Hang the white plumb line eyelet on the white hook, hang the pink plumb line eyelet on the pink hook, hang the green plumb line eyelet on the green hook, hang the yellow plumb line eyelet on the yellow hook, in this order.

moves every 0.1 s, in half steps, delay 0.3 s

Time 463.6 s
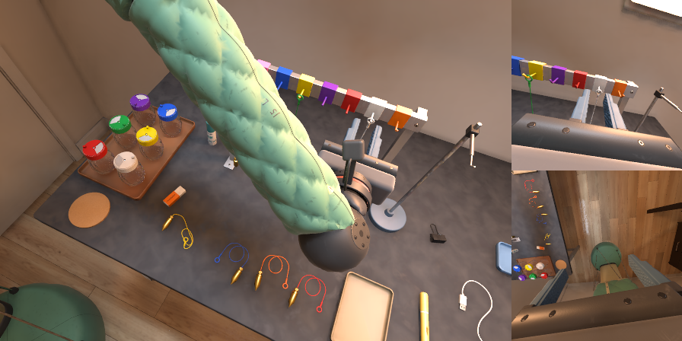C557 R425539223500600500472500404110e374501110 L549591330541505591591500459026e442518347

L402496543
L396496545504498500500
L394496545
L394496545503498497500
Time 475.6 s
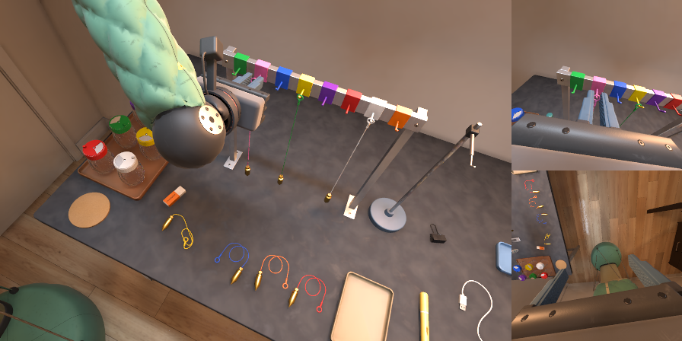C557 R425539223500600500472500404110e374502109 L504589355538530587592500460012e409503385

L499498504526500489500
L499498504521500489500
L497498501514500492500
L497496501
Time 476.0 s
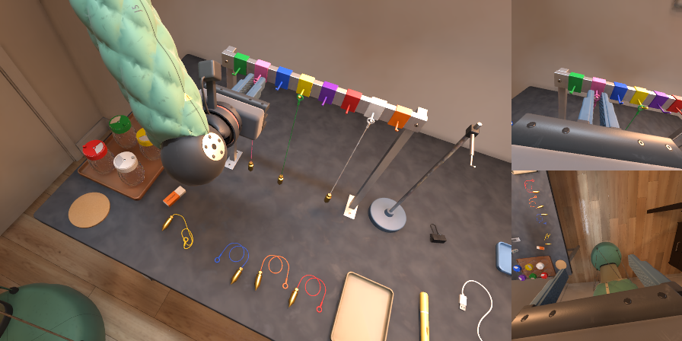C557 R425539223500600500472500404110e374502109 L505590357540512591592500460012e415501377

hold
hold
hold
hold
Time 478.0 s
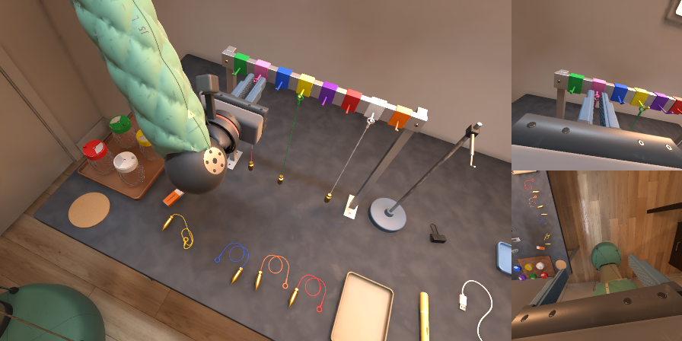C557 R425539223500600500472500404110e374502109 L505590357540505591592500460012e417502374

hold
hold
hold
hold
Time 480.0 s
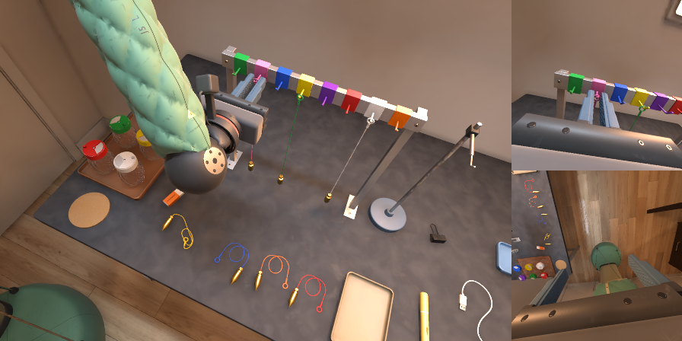C557 R425539223500600500472500404110e374502109 L505590357540505591592500460012e417502374

hold
hold
hold
hold
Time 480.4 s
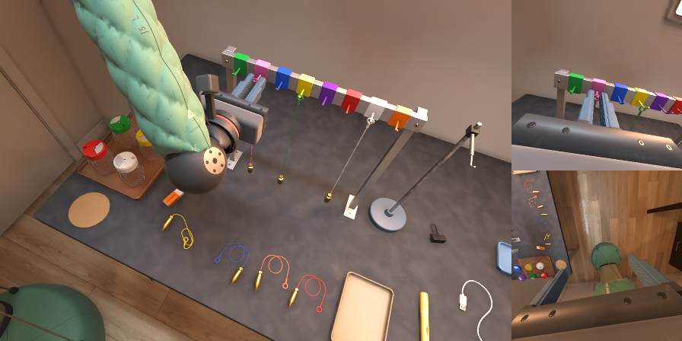C557 R425539223500600500472500404110e374502109 L505590357540505591592500460012e417502374

hold
hold
hold
hold
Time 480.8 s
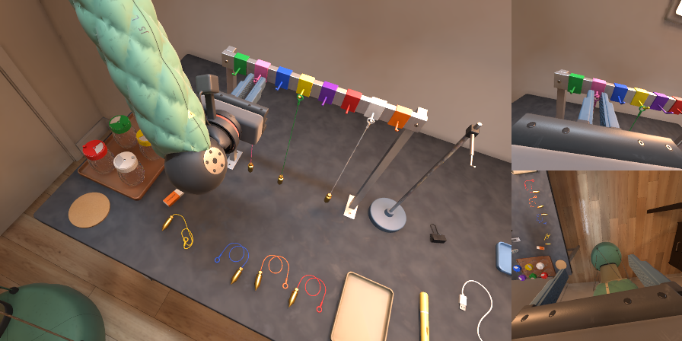C557 R425539223500600500472500404110e374502109 L505590357540505591592500460012e417502374

hold
L496496499500500500514
hold
hold
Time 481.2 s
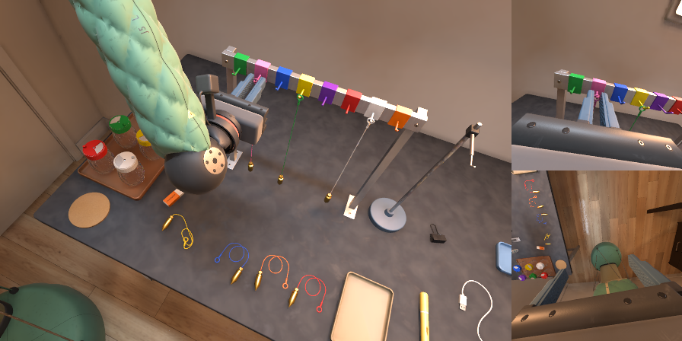C557 R425539223500600500472500404110e374502109 L505590357540505591592500460012e417502374

hold
L496496494
L491496486
L488496471
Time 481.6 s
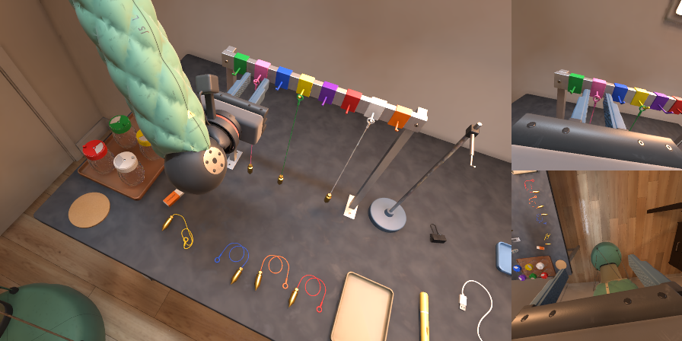C557 R425539223500600500472500404110e374502109 L505590357540505591592500460026e417502374

L490496455e529502460
L507496449503500499500
L533496453504500500500
L556498462505500498500
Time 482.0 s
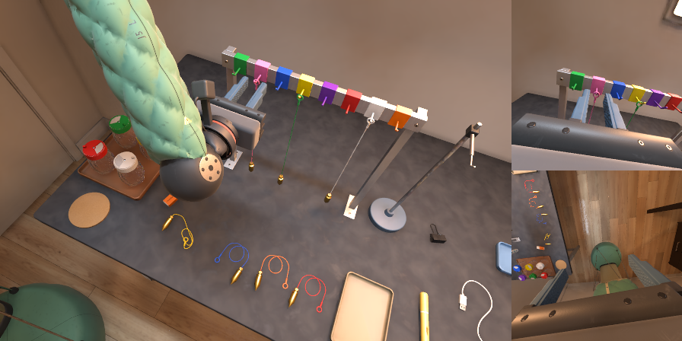C557 R425539224500600500472500404110e374502109 L504591352540505591591500460026e419501371

L564498467505500498500
L559498480505500498500
L552496499e535542488
L537496516e522544515
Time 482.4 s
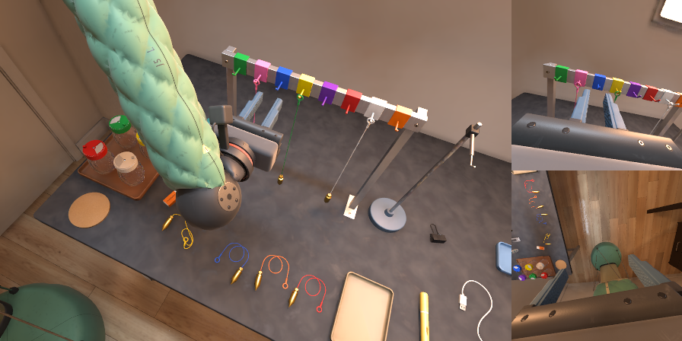C557 R426539223500600500472500404110e375502110 L514591344540502592592500460026e427503361

L523496528
R496496500 L513494527
L506494517
R498498495 L502496507
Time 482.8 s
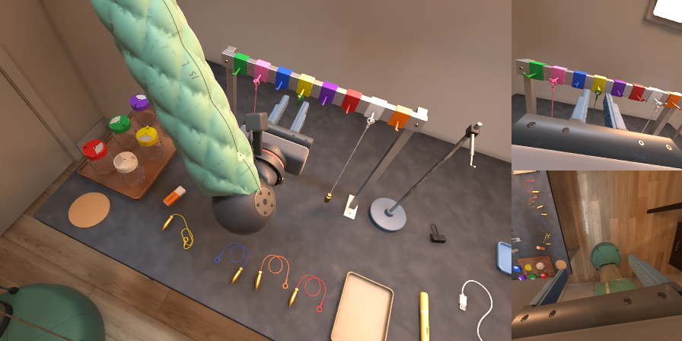C557 R425539224500600500472500404110e374501110 L524591346540500592592500460026e430508363

L499496502
hold
L496496499500500500494
L496496500
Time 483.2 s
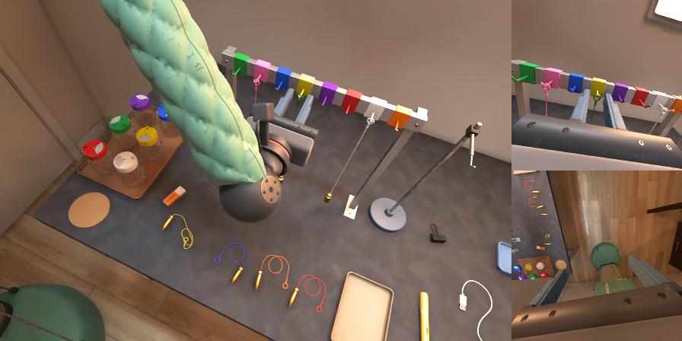C557 R425539223500600500472500404110e374502109 L525591349540500592592500460026e429509364

hold
hold
L497496497501500498480
hold
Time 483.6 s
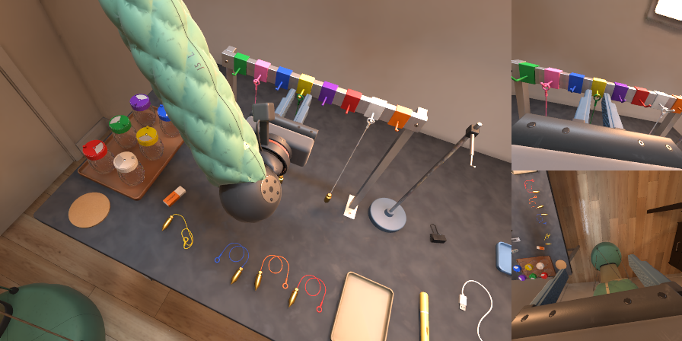C557 R425539223500600500472500404110e374502109 L525591349540500592592500460020e429509364

hold
hold
hold
hold
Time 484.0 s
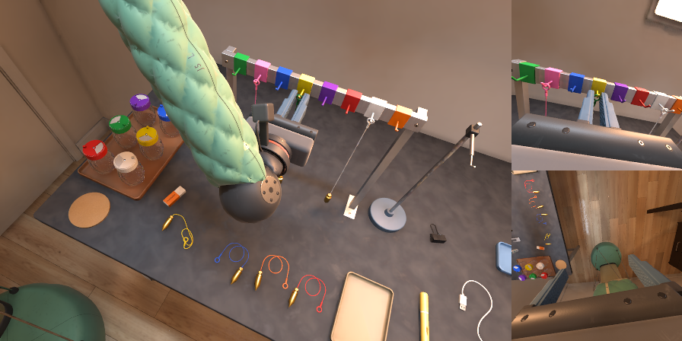C557 R425539223500600500472500404110e374502109 L525591349540500592592500460012e429509364

hold
hold
hold
hold
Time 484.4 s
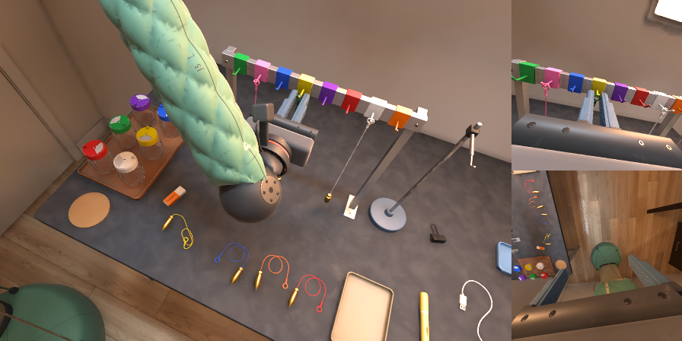C557 R425539223500600500472500404110e374502109 L525591349540500592592500460012e429509364

hold
hold
hold
hold
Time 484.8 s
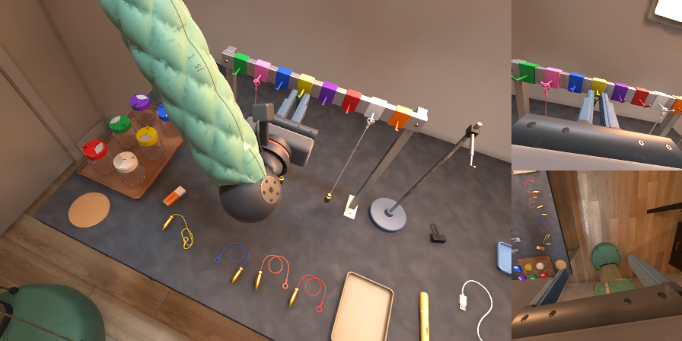C557 R425539223500600500472500404110e374502109 L525591349540500592592500460012e429509364

hold
hold
hold
hold
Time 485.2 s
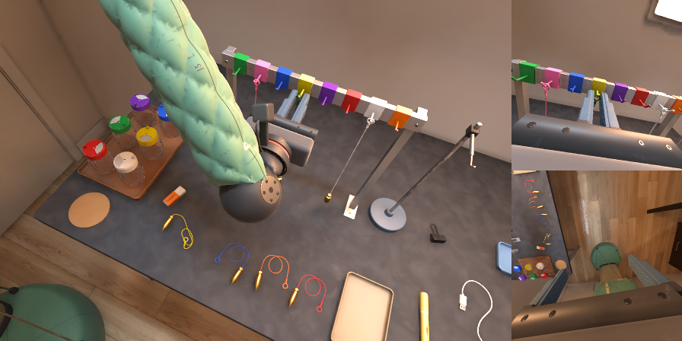C557 R425539223500600500472500404110e374502109 L525591349540500592592500460012e429509364

hold
hold
hold
hold
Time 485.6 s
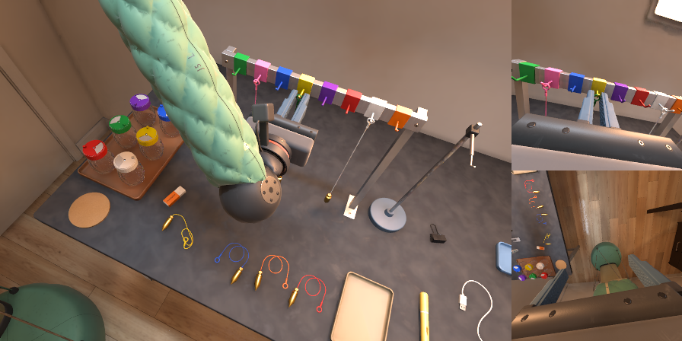C557 R425539223500600500472500404110e374502109 L525591349540500592592500460012e429509364

hold
hold
hold
hold
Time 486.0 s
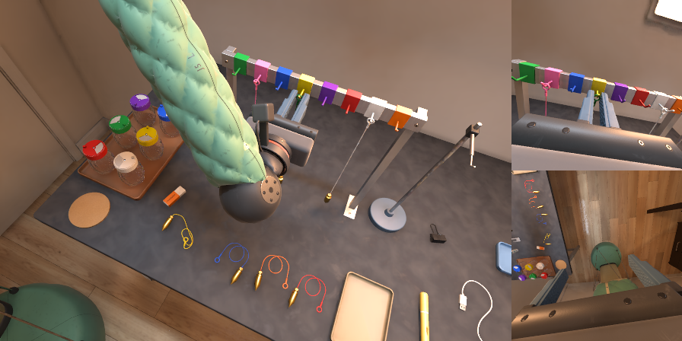C557 R425539223500600500472500404110e374502109 L525591349540500592592500460012e429509364

hold
hold
hold
hold
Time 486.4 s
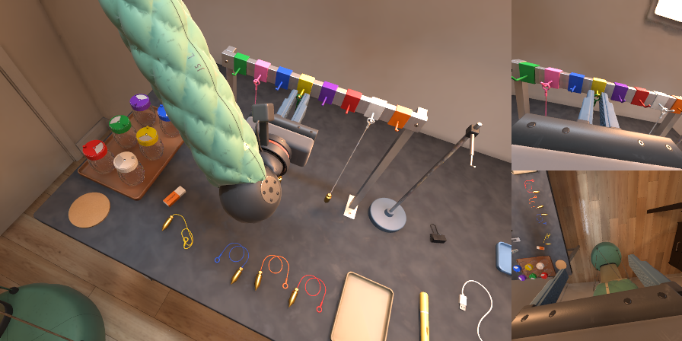C557 R425539223500600500472500404110e374502109 L525591349540500592592500460012e429509364

L496494499486500508500
L497492497473500513500
L495492496468500515500
R496496500 L494490493470500512500
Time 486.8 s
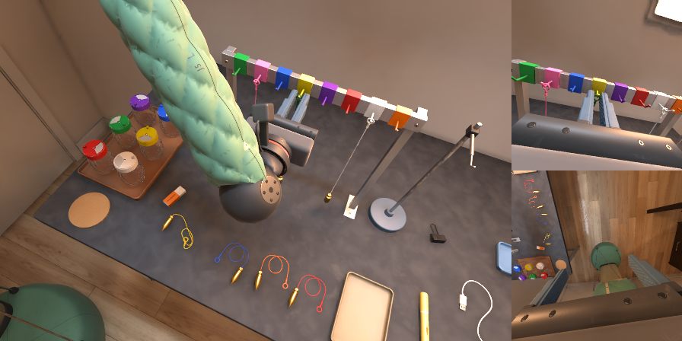C557 R426539223500600500472500404110e374502109 L525591349540504592592500460012e428509365

L492488488474500511500
L492486486479500509500
L492484486487500506500
R497498497 L491482486494500504500
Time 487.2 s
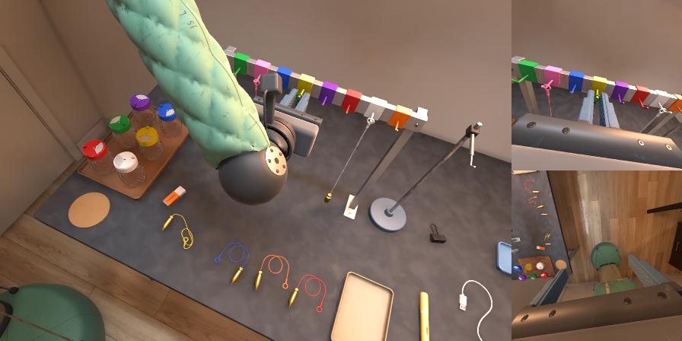C557 R425538224500600500472500404110e374502109 L524590347539527588592500460012e423509374

L491482484497500501500
L489486485
L483490489
L477490493
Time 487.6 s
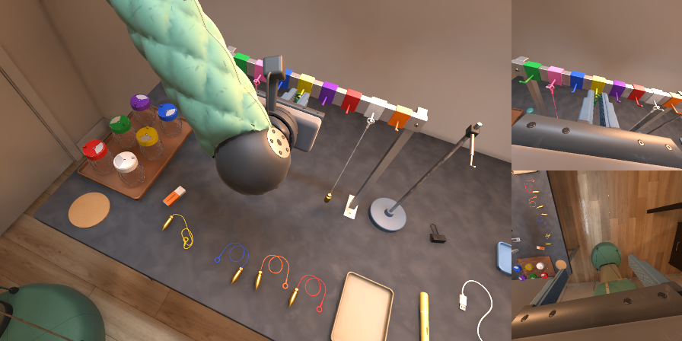C557 R426539223500600500472500404110e374502109 L523587344538534586591501460012e421508376

L464492499
L452494503
L444496510
L441496513
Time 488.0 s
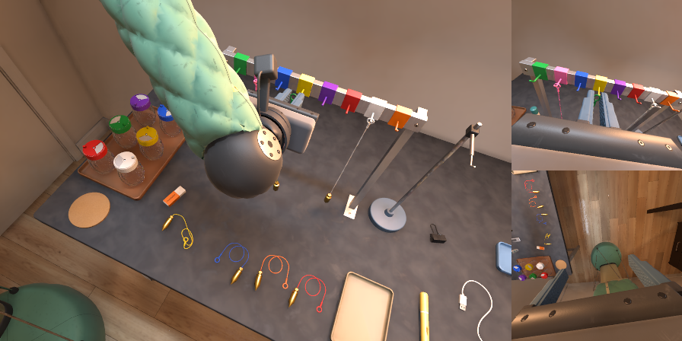C557 R426539223500600500472500404110e375502109 L519586343538534586591500459012e419507377

L440496515
L441496518e482498519
L444496521e477482510
L446496524e476472501
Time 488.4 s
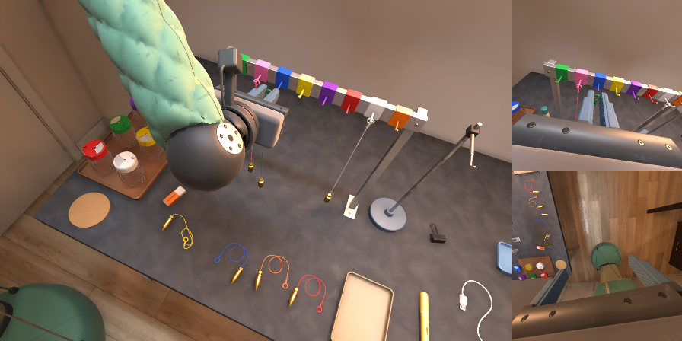C557 R425538223500600500472500404110e374502109 L507586346538534586591500459012e413507384

L449494527e476480508
L457496528
L468496526
L483496521
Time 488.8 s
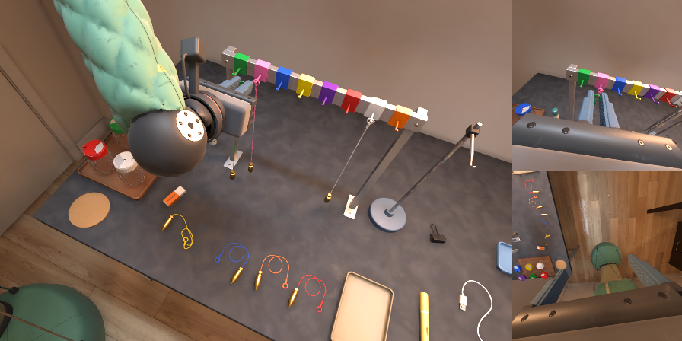C557 R425538223500600500472500404110e374502109 L496586351538534586591500459012e405503388

L492496510
hold
hold
hold
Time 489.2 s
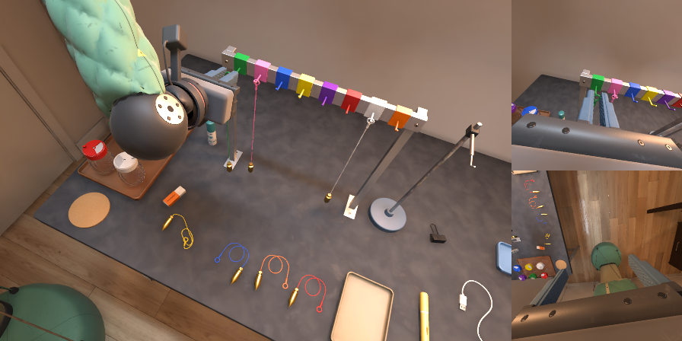C557 R425538224500600500472500404110e375502109 L492586355538534586591500460012e401504393

hold
hold
L497496501
hold
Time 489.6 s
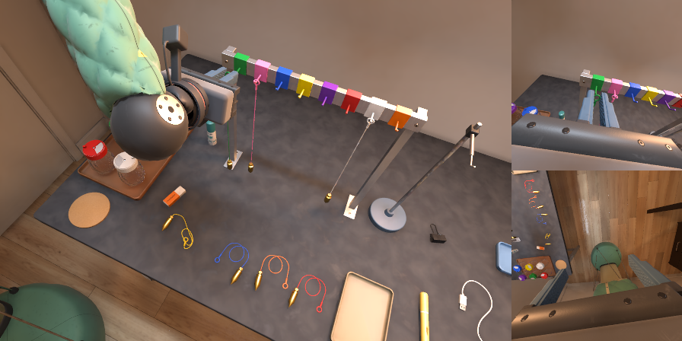C557 R426539223500600500472500404110e375502109 L492586355538534586592500460012e401504393

hold
hold
hold
hold
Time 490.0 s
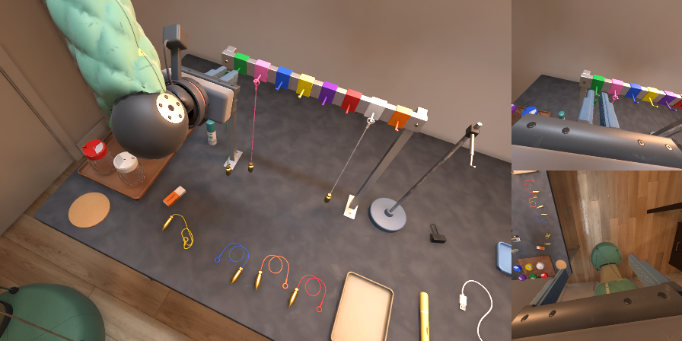C557 R425538224500600500472500404110e375502109 L492586355538534586592500460012e401504393

L496496499
hold
hold
hold
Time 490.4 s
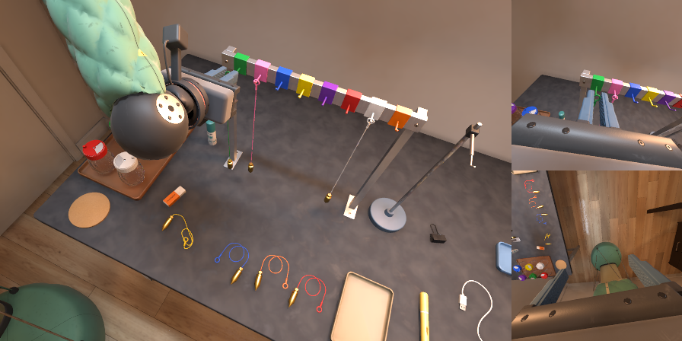C557 R425539223500600500472500404110e375502109 L492586355538534586591500460012e401504393

hold
hold
hold
hold
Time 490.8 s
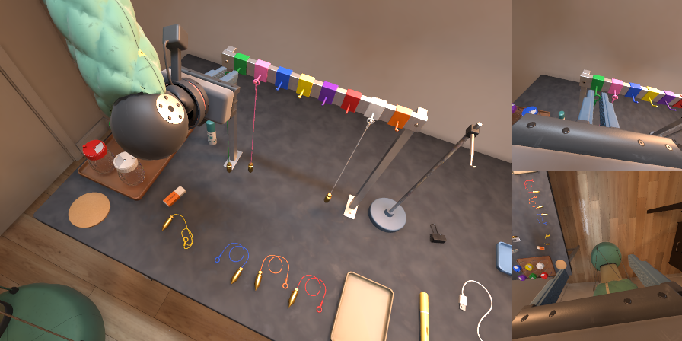C557 R425539223500600500472500404110e375502109 L492586355538534586591500460012e401504393

hold
hold
hold
hold
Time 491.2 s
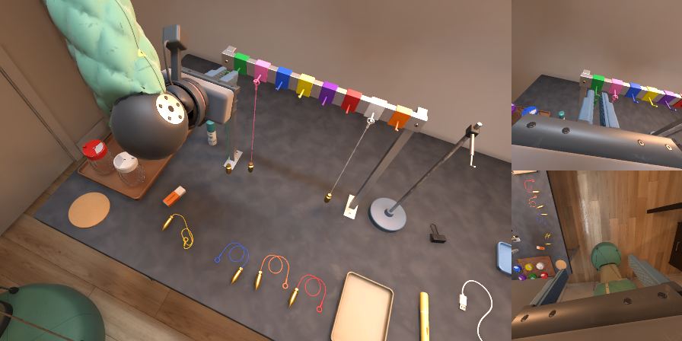C557 R425538223500600500472500404110e375502109 L492586355538534586591500460012e401504393

hold
hold
hold
hold
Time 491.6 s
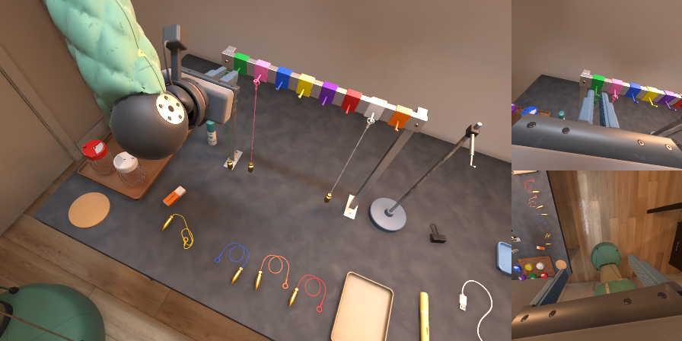C557 R425539223500600500472500404110e375502109 L492586355538534586591500460012e401504393

hold
hold
hold
hold
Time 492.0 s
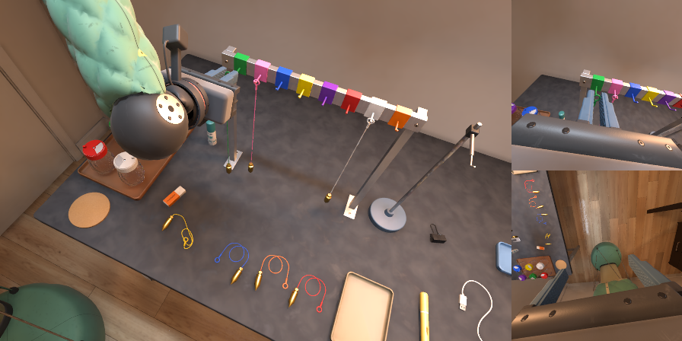C557 R425539223500600500472500404110e375502109 L492586355538534586591500460012e401504393

hold
hold
hold
hold
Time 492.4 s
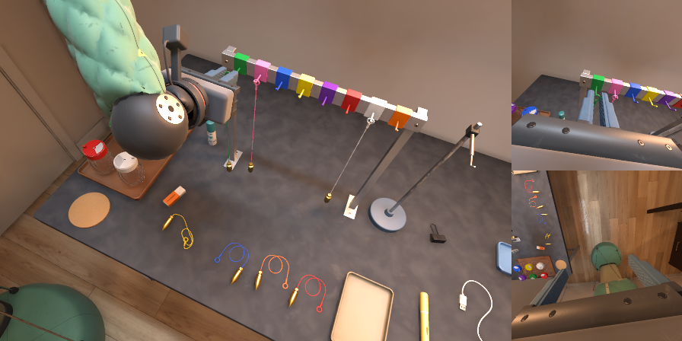C557 R425539223500600500472500404110e375502109 L492586355538534586591500460012e401504393

hold
hold
L499498504
L501500509
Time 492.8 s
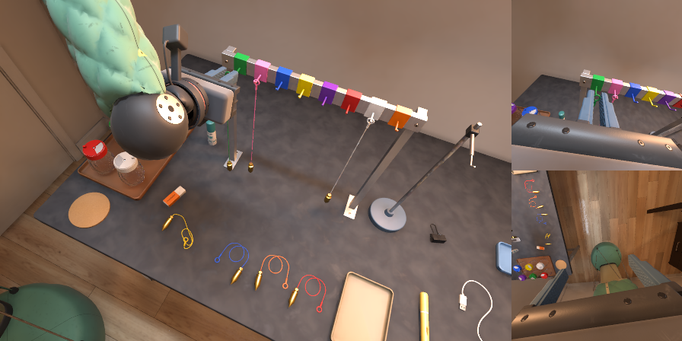C557 R425539223500600500472500404110e375502109 L492586355538534586591500460012e401504393

L503502514
L503504514
L504508512503500499500
L502508512505500498500
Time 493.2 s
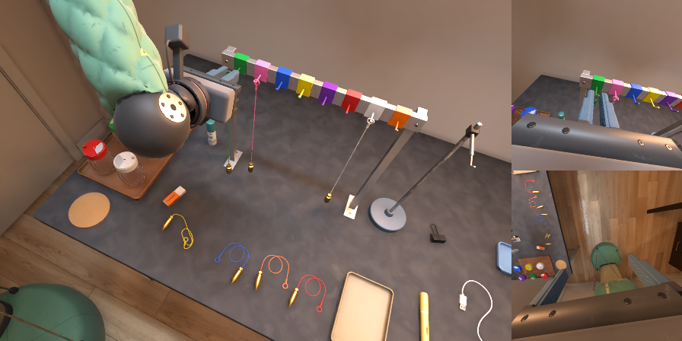C557 R425539223500600500472500404110e375502109 L493587357538534586592500460012e401504394

L503508510511500494500
L503508510516500491500
L501504509523500490500
L500500506526500489500
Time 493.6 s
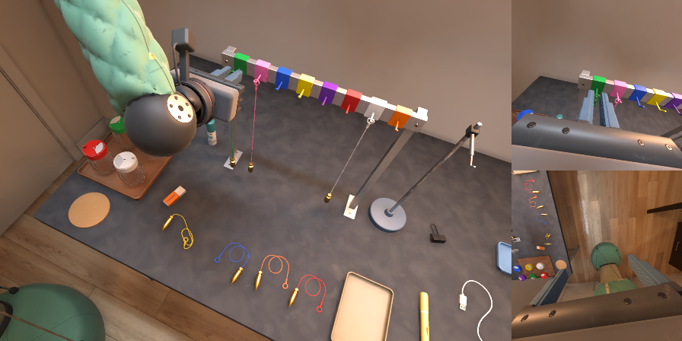C557 R425538223500600500472500404110e374502109 L494589360538530587592500460012e402505393

L500498506526500489500
L499498504521500489500e540496453
L497498501514500492500
hold
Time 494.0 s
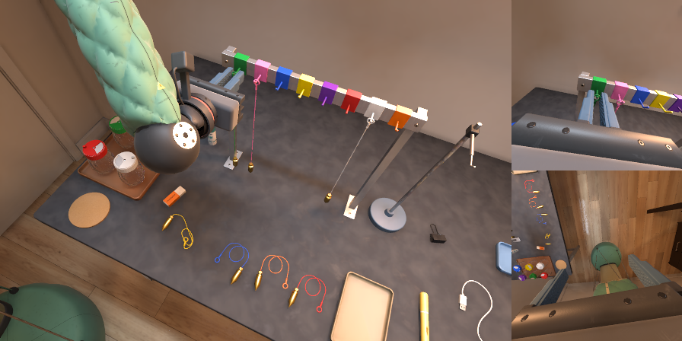C557 R426539223500600500472500404110e375502109 L495591362540512591592500460012e408504386

hold
hold
hold
hold
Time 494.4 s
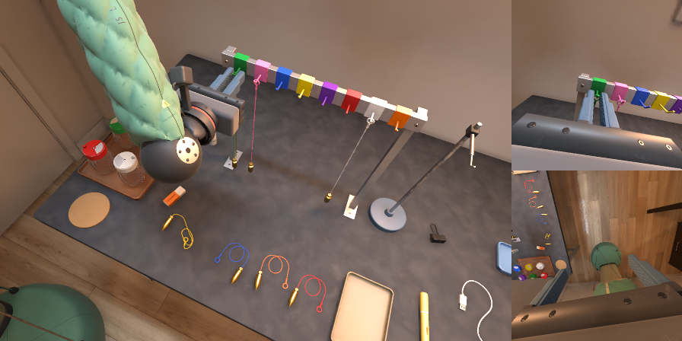C557 R425538223500600500472500404110e374502109 L495591362540505591592500460012e411503383

hold
hold
hold
hold
